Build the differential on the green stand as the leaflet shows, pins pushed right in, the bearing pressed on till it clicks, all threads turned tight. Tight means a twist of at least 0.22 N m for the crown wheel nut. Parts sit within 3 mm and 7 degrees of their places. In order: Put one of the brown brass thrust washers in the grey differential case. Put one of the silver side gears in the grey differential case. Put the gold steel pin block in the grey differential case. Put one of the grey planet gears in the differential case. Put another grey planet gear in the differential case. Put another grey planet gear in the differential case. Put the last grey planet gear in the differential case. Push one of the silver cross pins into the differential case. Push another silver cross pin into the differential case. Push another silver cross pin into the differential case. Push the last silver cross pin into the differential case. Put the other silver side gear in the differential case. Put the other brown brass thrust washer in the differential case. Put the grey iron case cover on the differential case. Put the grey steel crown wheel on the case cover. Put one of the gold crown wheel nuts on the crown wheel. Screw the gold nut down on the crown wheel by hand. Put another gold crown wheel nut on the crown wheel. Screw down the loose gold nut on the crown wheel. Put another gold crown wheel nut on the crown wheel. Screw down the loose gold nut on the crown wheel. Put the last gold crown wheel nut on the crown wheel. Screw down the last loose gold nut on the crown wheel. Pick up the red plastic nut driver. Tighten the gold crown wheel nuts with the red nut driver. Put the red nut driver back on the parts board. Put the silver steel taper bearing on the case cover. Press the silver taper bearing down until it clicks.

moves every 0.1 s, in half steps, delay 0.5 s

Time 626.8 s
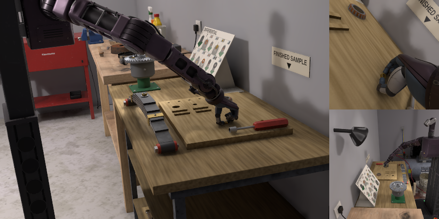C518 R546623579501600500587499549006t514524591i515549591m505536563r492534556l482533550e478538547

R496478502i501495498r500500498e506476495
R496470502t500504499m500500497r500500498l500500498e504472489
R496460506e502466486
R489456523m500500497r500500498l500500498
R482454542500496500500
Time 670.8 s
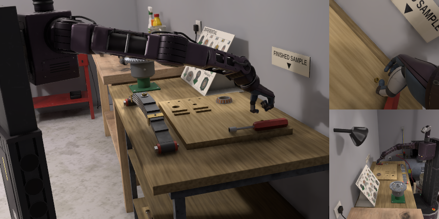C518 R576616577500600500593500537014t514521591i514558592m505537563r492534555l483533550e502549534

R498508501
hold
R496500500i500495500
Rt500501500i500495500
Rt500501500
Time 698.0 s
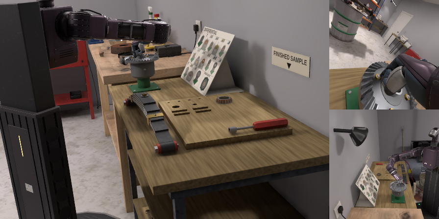C518 R459587734477597502418479553000t518537567i514542605m505537562r492534556l481533550e489549657

R490480525i500501501
R491484546i500502501
R491490537
hold
R497498499
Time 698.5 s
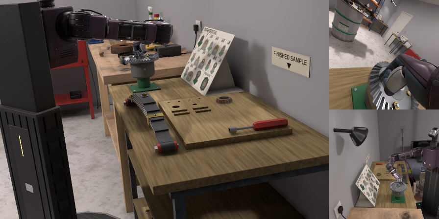C518 R460585729477597503418479553000t518537568i515538604m505537562r492534556l481533550e492547652

hold
hold
hold
hold
hold
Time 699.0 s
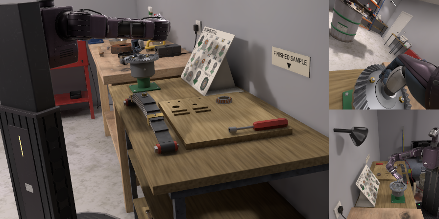C518 R459583735477597502418479553000t518537567i515540605m505537562r492534556l481533550e489546658

hold
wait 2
R499500498
hold
R497500499
hold
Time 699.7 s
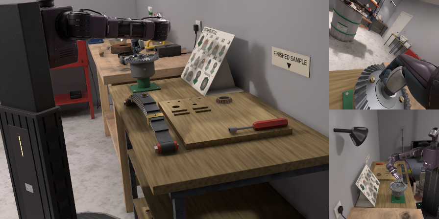C518 R459583735477597502418479553000t518537567i515540605m505537562r492534556l481533550e489546658

hold
R489500492
R481502484
R480504481
R481506484
R490514494
R499520503
R506516508
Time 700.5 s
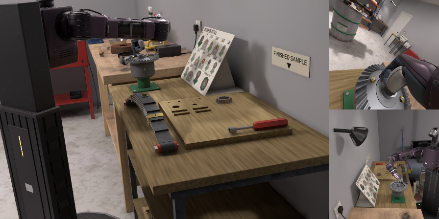C518 R458583734477597502418480553000t518537567i515540605m505537562r492534556l481533550e490547657

R514506511
R519500507
R521498501
R515498490i500497499
R511498481
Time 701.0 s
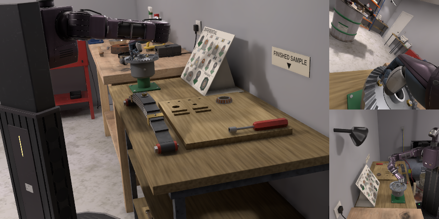C518 R456587732477597502418479553000t518537567i515540605m505537562r492534556l481533550e490549656

R501498475e512492479
R491498473i501491497
R483488475
R478480477i502488496
R463478487i502486496
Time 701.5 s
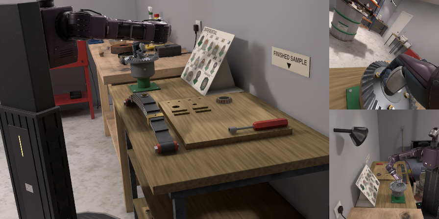C518 R460587733477597502418479553000t518537567i514545606m505537562r492534556l481533550e489549656

R455490499i502485495
R473508517500498500500i501496499
R494522520i500502501
R508518516
R513506509i499503501
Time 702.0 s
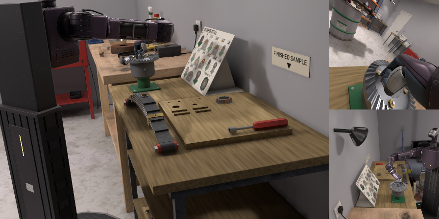C518 R461585731477597503419479554000t518537567i513549607m505537562r492534556l481533550e492547652

R518498505i499501500
R522498500
R518500491i500499500
R511500481i500499500
R500498473i500499500
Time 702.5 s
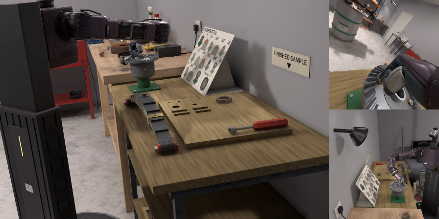C518 R456587733477597502418479553000t518537567i515539604m505537562r492534556l481533550e490548656

R491496471i501496499
R483488475i501495499
R477480475i501491497
R461478488i502490497e499488507
R446484499e493490521
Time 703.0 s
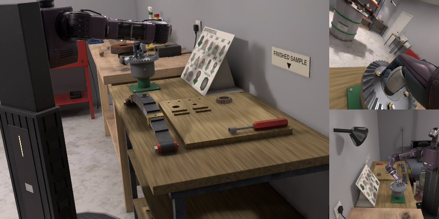C518 R462587732477597503418479553000t518537567i514544606m505537562r492534556l481533550e490548654

R462502509i500498499
R493522517i499503501
R512522516
R518512514i499505502
R521500507i500502501
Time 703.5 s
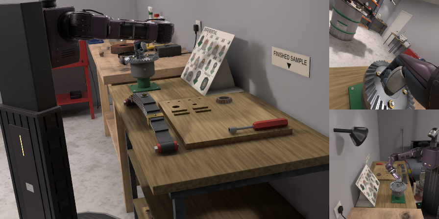C518 R460585731477597502418479554000t518537567i515537604m505537562r492534556l481533550e492547652

R520496499
R516498488
R511498481i500496499
R502500477i500495499
R491498473i501491497
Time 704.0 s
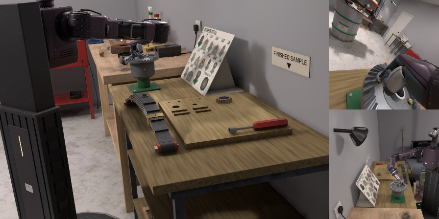C518 R458587734477597502418479553000t518537567i514541605m505537562r492534556l481533550e489548657

R487490473i502489497
R485480478
R480478501i502487496
R483486530i502490497
R490492540i500499500
